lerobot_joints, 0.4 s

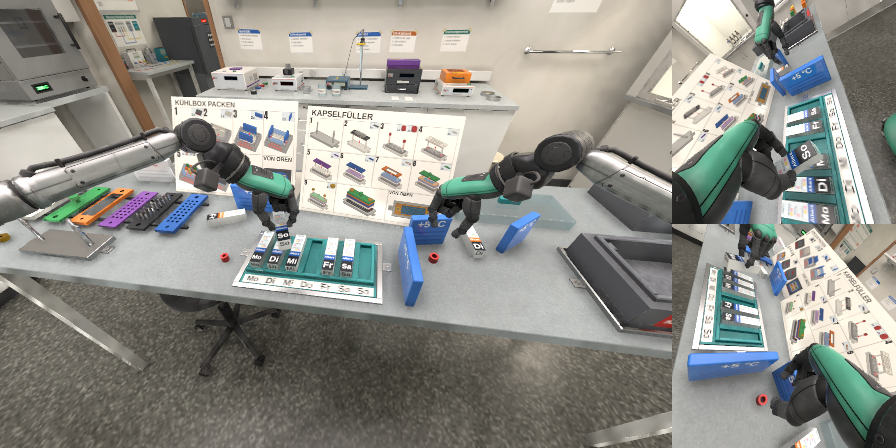R joints 69 62 -58 104 88 -65 -11, 516 -205 1003, -1 0 -100, 67 75 -1, 17, tips 15 24 124, 15 70 126, 6 43 74, -10 40 66, -21 39 59. L joints 87 55 -81 97 105 -62 -33, 512 145 1002, -1 0 -100, -34 94 0, 11, tips 15 -29 124, 15 -64 125, 7 -45 63, -10 -42 56, -22 -42 51. Torso joints 279. Base. Head 3 36. Camera 126 4 1342, 75 4 -66, 5 -100 0
{"right_j1.pos": 68.9, "right_j2.pos": 62.0, "right_j3.pos": -58.4, "right_j4.pos": 103.7, "right_j5.pos": 87.8, "right_j6.pos": -64.6, "right_j7.pos": -11.5, "right_grip.pos": 18, "right_thumb_x.pos": 14.8, "right_thumb_y.pos": 24.1, "right_thumb_z.pos": 123.9, "right_index_x.pos": 14.7, "right_index_y.pos": 69.8, "right_index_z.pos": 125.9, "right_middle_x.pos": 6.2, "right_middle_y.pos": 43.1, "right_middle_z.pos": 74.0, "right_ring_x.pos": -9.9, "right_ring_y.pos": 40.0, "right_ring_z.pos": 65.7, "right_little_x.pos": -21.5, "right_little_y.pos": 39.3, "right_little_z.pos": 59.3, "left_j1.pos": 87.4, "left_j2.pos": 54.7, "left_j3.pos": -80.6, "left_j4.pos": 96.6, "left_j5.pos": 105.4, "left_j6.pos": -61.8, "left_j7.pos": -32.6, "left_grip.pos": 11, "left_thumb_x.pos": 15.0, "left_thumb_y.pos": -28.8, "left_thumb_z.pos": 123.8, "left_index_x.pos": 15.0, "left_index_y.pos": -64.5, "left_index_z.pos": 124.9, "left_middle_x.pos": 6.8, "left_middle_y.pos": -44.8, "left_middle_z.pos": 63.2, "left_ring_x.pos": -10.1, "left_ring_y.pos": -42.4, "left_ring_z.pos": 55.9, "left_little_x.pos": -22.0, "left_little_y.pos": -41.8, "left_little_z.pos": 50.6, "t1.pos": 279.1, "forward.pos": 0.0, "left.pos": 0.0, "turn_left.pos": 0.0, "pan.pos": 2.9, "tilt.pos": 35.9}

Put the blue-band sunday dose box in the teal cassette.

{"right_j1.pos": 68.8, "right_j2.pos": 61.9, "right_j3.pos": -58.5, "right_j4.pos": 103.6, "right_j5.pos": 87.8, "right_j6.pos": -64.5, "right_j7.pos": -11.6, "right_grip.pos": 18, "right_thumb_x.pos": 14.9, "right_thumb_y.pos": 23.9, "right_thumb_z.pos": 123.9, "right_index_x.pos": 14.5, "right_index_y.pos": 69.3, "right_index_z.pos": 125.8, "right_middle_x.pos": 6.1, "right_middle_y.pos": 43.3, "right_middle_z.pos": 74.3, "right_ring_x.pos": -10.0, "right_ring_y.pos": 40.1, "right_ring_z.pos": 65.8, "right_little_x.pos": -21.4, "right_little_y.pos": 39.6, "right_little_z.pos": 59.4, "left_j1.pos": 87.8, "left_j2.pos": 38.7, "left_j3.pos": -81.1, "left_j4.pos": 89.9, "left_j5.pos": 106.2, "left_j6.pos": -63.8, "left_j7.pos": -37.0, "left_grip.pos": 0, "left_thumb_x.pos": 16.1, "left_thumb_y.pos": -42.3, "left_thumb_z.pos": 119.9, "left_index_x.pos": 16.6, "left_index_y.pos": -51.7, "left_index_z.pos": 121.2, "left_middle_x.pos": 6.8, "left_middle_y.pos": -44.9, "left_middle_z.pos": 63.2, "left_ring_x.pos": -10.6, "left_ring_y.pos": -42.0, "left_ring_z.pos": 56.6, "left_little_x.pos": -21.7, "left_little_y.pos": -41.9, "left_little_z.pos": 50.5, "t1.pos": 280.2, "forward.pos": 0.0, "left.pos": -0.1, "turn_left.pos": 0.0, "pan.pos": 2.9, "tilt.pos": 35.9}
